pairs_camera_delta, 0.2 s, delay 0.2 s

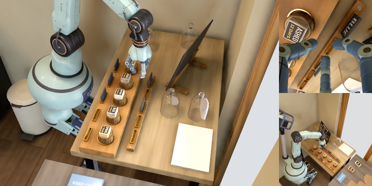R 1 -91 1327, -1 69 72, 97 18 -15, 29, tips 0 -23 146, 19 11 146, -19 11 146. Base. Camera 1013, 0 -69 -72

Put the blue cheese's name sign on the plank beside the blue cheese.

position x=+53 y=+0 z=+39 rotation rx=+0.4 ry=+0.4 rz=-0.4 grip=-1 thumb thumb_x=+0 thumb_y=+0 thumb_z=+0 index index_x=+0 index_y=+0 index_z=+0 middle middle_x=+0 middle_y=+0 middle_z=+0 | base forward=+0 left=+0 turn_left=+0.0
